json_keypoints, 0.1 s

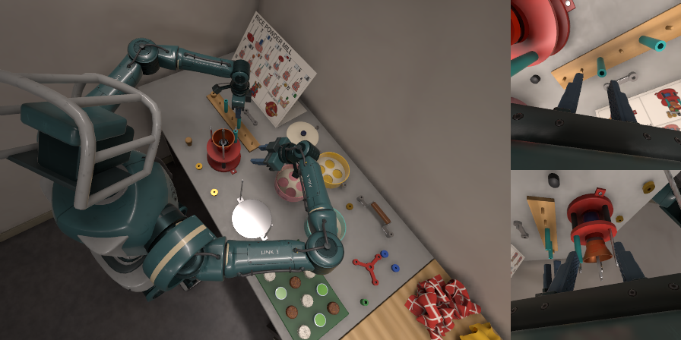R 448 -105 187, -19 68 -71, -96 -27 0, 52. L 558 100 146, 0 0 -100, 78 62 0, 37. Base. Camera 54 -354 1020, 37 23 -90, 68 -73 9
{"right": {"points": [470.7, -186.5, 271.9, 483.1, -95.3, 186.9, 413.7, -114.5, 186.7]}, "left": {"points": [557.6, 99.6, 266.2, 580.2, 117.4, 146.2, 535.5, 82.0, 146.1]}, "base": [0.0, 0.0, 0.000]}

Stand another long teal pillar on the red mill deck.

{"right": {"points": [470.7, -186.6, 271.7, 483.1, -95.3, 186.7, 413.7, -114.5, 186.5]}, "left": {"points": [567.0, 107.1, 238.2, 591.0, 123.0, 118.2, 543.6, 91.3, 118.1]}, "base": [-0.1, 0.2, 0.000]}
